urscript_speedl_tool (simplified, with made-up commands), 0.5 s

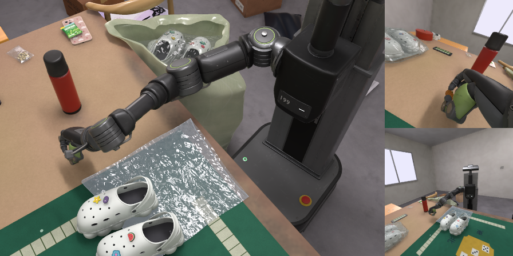R -338 919 592, -37 90 -22, -56 -3 83, 7, tips 18 33 98, 21 63 97, 6 50 68, -12 47 61, -26 44 55. Camera 982, 0 80 60, 100 -1 0

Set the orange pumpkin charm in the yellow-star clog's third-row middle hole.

speedl(in_tool([0.066, -0.114, -0.105, 0.45, -0.04, -0.55]), a=5)
rq_move(237)
set_thumb([0.000, 0.000, 0.000])
set_index([0.000, 0.000, 0.000])
set_middle([0.000, 0.000, 0.000])
set_ring([0.000, 0.000, 0.000])
set_little([0.000, 0.000, 0.000])
